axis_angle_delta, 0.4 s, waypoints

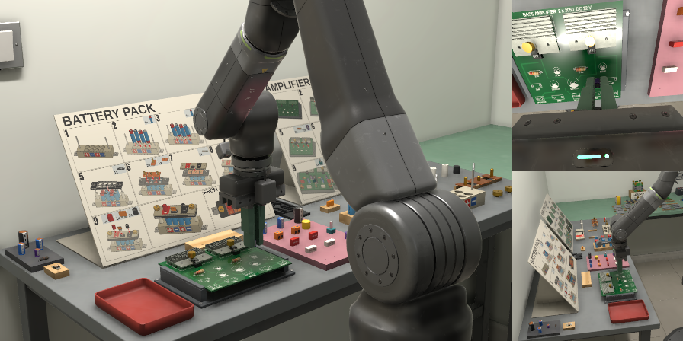R 462 -202 58, 0 -1 -100, -21 -98 1, 8. Base. Camera -312 769 529, 60 -76 -27, -79 -62 -1

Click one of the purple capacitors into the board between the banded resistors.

position: 2.9 6.5 -1.1; rotation: 0.97 -0.19 -0.12 0.6; gripper: 0.0
base: 0.0 0.0 0.0
